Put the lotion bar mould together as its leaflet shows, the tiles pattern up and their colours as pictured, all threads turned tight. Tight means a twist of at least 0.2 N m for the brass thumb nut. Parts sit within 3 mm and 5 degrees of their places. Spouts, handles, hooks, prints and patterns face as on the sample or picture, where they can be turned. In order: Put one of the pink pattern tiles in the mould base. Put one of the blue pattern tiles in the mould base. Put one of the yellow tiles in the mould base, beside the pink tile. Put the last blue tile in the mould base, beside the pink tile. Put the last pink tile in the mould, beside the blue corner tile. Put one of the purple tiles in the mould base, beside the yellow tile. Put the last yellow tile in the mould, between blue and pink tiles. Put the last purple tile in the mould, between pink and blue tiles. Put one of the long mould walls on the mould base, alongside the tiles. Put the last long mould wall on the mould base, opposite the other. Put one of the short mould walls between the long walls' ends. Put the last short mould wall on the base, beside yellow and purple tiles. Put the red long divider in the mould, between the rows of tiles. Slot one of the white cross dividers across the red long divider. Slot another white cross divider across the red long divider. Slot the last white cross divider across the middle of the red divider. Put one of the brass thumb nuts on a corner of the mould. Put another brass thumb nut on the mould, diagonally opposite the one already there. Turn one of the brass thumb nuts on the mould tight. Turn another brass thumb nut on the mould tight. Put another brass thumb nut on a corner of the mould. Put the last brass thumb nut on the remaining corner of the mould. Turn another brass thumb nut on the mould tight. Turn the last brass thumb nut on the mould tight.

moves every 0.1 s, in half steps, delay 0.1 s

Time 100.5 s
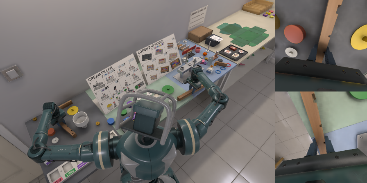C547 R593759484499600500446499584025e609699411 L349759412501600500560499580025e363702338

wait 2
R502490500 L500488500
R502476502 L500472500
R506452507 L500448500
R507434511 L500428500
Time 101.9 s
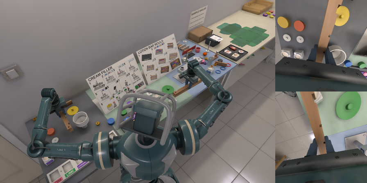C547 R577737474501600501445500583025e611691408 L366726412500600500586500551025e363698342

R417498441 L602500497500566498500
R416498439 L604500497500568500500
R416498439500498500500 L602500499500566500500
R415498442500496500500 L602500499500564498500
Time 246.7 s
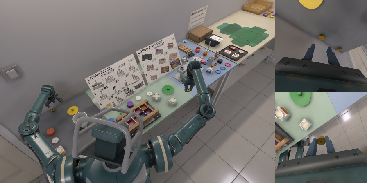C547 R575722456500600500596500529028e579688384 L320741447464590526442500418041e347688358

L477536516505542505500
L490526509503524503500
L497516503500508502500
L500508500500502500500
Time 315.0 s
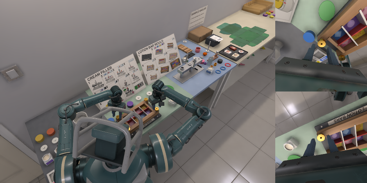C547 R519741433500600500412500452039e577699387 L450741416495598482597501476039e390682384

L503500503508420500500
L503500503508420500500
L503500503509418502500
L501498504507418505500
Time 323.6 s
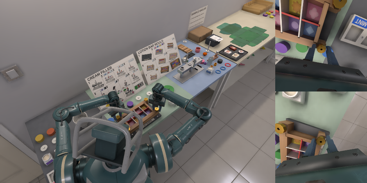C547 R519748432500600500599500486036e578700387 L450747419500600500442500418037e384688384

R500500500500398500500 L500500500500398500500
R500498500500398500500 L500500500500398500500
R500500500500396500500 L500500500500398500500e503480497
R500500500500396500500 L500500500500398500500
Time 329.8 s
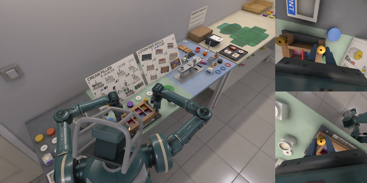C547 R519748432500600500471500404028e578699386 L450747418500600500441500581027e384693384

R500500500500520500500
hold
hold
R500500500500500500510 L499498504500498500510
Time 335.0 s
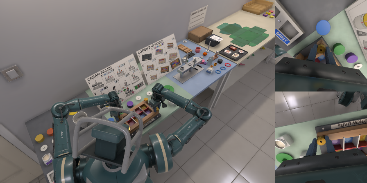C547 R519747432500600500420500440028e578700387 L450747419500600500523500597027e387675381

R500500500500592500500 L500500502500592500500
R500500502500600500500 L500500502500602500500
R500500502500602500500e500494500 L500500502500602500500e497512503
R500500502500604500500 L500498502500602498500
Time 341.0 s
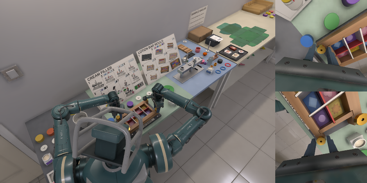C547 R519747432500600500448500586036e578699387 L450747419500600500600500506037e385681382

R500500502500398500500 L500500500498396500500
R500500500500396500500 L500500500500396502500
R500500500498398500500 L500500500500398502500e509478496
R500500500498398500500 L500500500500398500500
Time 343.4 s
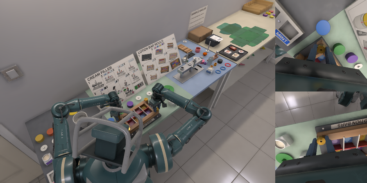C547 R519747432500600500424500435028e578700387 L450747419500600500516500599027e387674381

R500500500500578500500 L500500502500592500500
R500500500500590500500 L500498502500606500500
R500500500500590500500e500494498 L500498502500610498500
R500500500500590500500 L500498500500608498500
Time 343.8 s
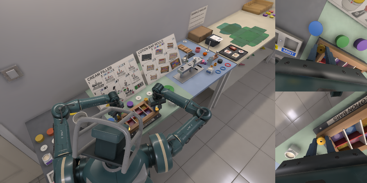C547 R519747432500600500401500484028e578700387 L450747419500600500573500568027e386678382

R500500500500586500500 L500498500500608498500
R500500500500554498500 L500498500500608498500
L500498502500610498500
L498498502500608498500
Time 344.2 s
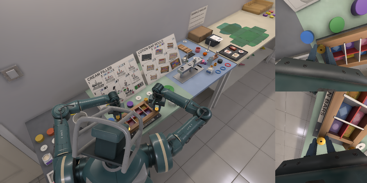C547 R519747432500600500406500533028e578700387 L450747419500600500600500492027e385682383

R500500500500500500500 L498498502500608498500
L498498502500608498500
L498498502500600498500
L498498502500562498500
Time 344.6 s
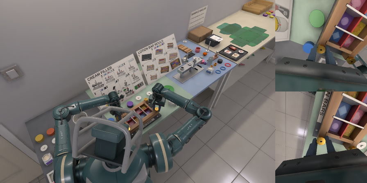C547 R519747432500600500406500533028e578700387 L450747419499600500562500422027e384686384

L498498502500522498500
hold
hold
R500500500500538500500 L498498502500536498500
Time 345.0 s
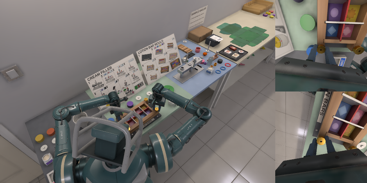C547 R519747432500600500406500533028e578700387 L450747419499600500546500411027e384686384

R500500500500578500500 L498498502500576498500
R500500500500590500500 L498498502500590498500
R500500500500590500500e500494500 L498498502500590498500e496506499
R500500500500590498500 L498498502500590498500
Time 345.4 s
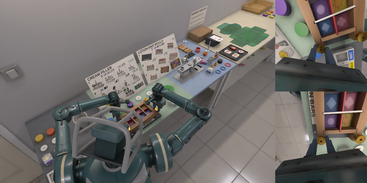C547 R519747432500600500437500578028e578699387 L450747418500600500493500400027e384688384

R502500500500584498500 L498498502500584500500
R502500500500552500500 L498498502500552500500
R502500500500520500500
L497498503500502500500
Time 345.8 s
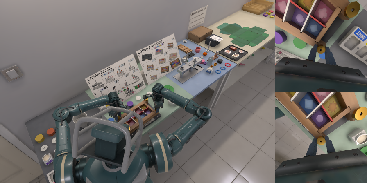C547 R519747432500600500481500598028e578699387 L450747418500600500447500415027e384689384

hold
hold
R502500500500536500500 L498498502500536500500
R502500500500576500500 L499498504500576500500
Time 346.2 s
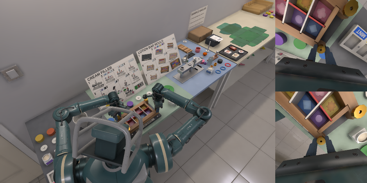C547 R519747432500600500486500599028e578699387 L450747418500600500443500418027e384689384

R502500500500590498500 L499498504500590500500
R502500500500592498500 L497498505500590500500
R500500500500592500500e500494498 L497498505500592500500
R502500500502584500500 L499498504500584500500
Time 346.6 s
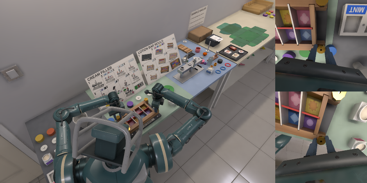C547 R519748432500600500551500586028e578699387 L450747418500600500404500471027e384691384

R502500500500552500500 L499498504500554500500
R502500500500518498500 L500498500500522500500
hold
L498498498500504500492
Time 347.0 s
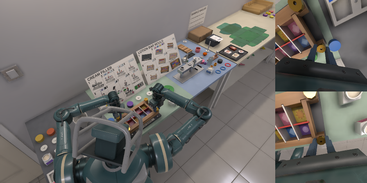C547 R519748433500600500576500565028e578699387 L450747419500600500400500503028e384692384

hold
L498498498500502500510
hold
hold
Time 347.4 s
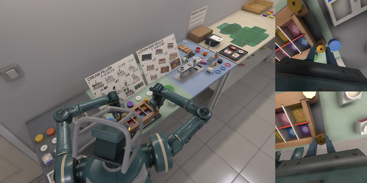C547 R519748433500600500576500565028e578699387 L450747419500600500400500503038e383692384

hold
hold
hold
R500500500500538500500
R500500500500578500500
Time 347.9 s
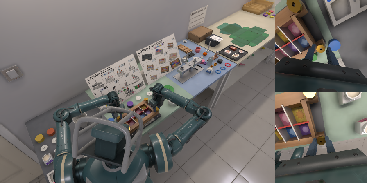C547 R519748433500600500583500556028e578699387 L450747419500600500400500504038e383692384

R502500500500590500500
R502500500500592500500
R500502500500594498490e498494500
R500502502500588498490
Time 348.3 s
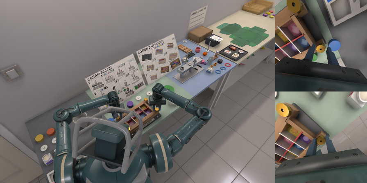C547 R519748432500600500600500491029e578699387 L450747419500600500400500504038e383692384

R500500502500554500500
R500500500500520500500
hold
hold
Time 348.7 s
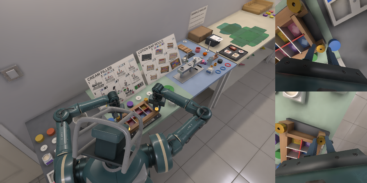C547 R519748433500600500595500468027e578699387 L450747419500600500400500504038e383692384

R500500500500502500504
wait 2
R500500500500546500500
R500500500500582500500
R500500500502560500500
R500500500500524498490
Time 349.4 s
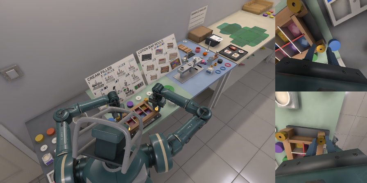C547 R519748432500600500578500437029e578699386 L450747419500600500400500504038e383692384

R500500500500506500490
hold
hold
hold
hold
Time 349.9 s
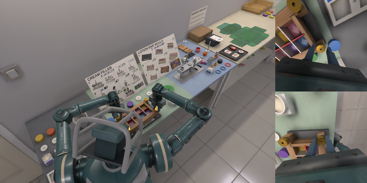C547 R519748432500600500575500434028e578699387 L450747419500600500400500504038e383692384

R500500500500502500510
hold
hold
hold
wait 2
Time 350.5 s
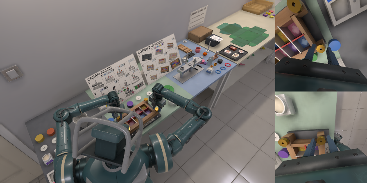C547 R519748432500600500575500434038e578699387 L450747419500600500400500504038e383692384

R502490500500500500522 L500490498500500500522
R506478501 L499480494
R517464504 L494468485
R533452509 L489456472
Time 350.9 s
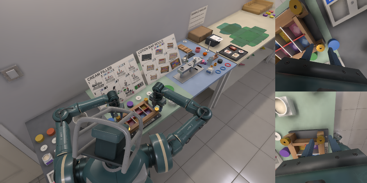C547 R521743433500600500575500434057e578698386 L450743417500600500400500504058e382690383

R552444511 L484446458e474464483
R567442513 L482442447
R569448513 L481448445
R560456513 L483458453
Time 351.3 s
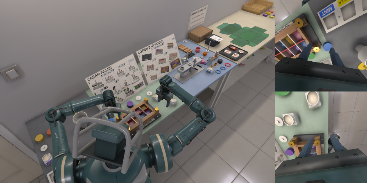C547 R534731436500600500575500434060e582696381 L446731406500600500400500504060e376682379

R545470510 L486470466
R528482506 L491482479500500502500
R513492503
R502498502 L500498498
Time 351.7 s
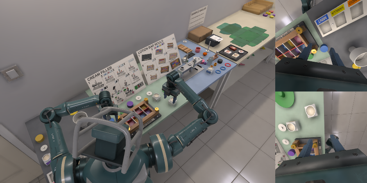C547 R541726437500600500575500433060e583695380 L444726401500600500400500504060e373680377

hold
hold
hold
hold
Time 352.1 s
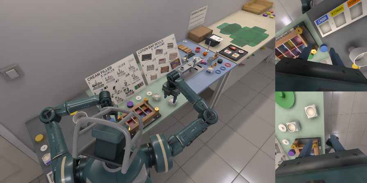C547 R541726438500600500575500433060e582695380 L444726401500600500400500504060e373680377

hold
hold
hold
hold
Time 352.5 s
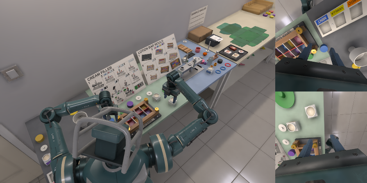C547 R541726438500600500575500433060e582695380 L444726401500600500400500504060e373680377

done
